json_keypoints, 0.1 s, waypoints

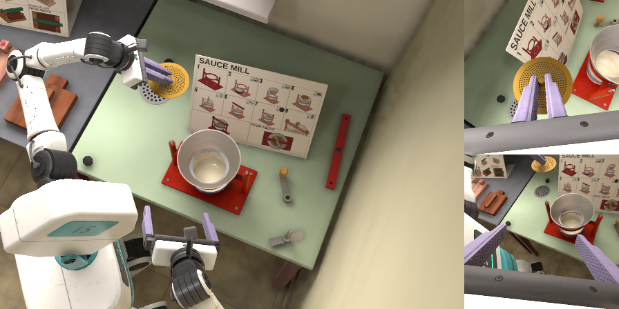R 306 -4 395, 7 74 -67, 89 -35 -30, 128. L 400 415 277, 58 -6 -82, -13 -99 -2, 13. Base. Camera 293 -339 1651, 14 33 -94, 94 -33 2
{"right": {"points": [298.0, -93.2, 475.6, 240.3, 21.6, 417.6, 371.5, -30.4, 373.0]}, "left": {"points": [331.0, 422.0, 375.3, 398.0, 398.8, 277.1, 402.2, 431.8, 277.8]}, "base": [0.0, 0.0, 0.000]}

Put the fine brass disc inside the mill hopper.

{"right": {"points": [297.3, -93.3, 475.9, 239.6, 21.5, 417.9, 370.8, -30.4, 373.4]}, "left": {"points": [349.0, 320.0, 385.7, 416.6, 303.7, 287.4, 418.5, 323.9, 287.4]}, "base": [0.7, 0.0, -0.001]}
